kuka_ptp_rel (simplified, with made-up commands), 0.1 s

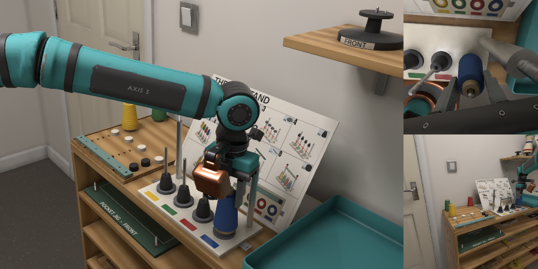R joints 53 6 97 0 76 127, 454 -528 112, 0 0 -100, 0 -100 0, 44. Camera -222 -841 648, 77 44 -46, 52 -86 4

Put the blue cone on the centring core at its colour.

GRIP(38.0)
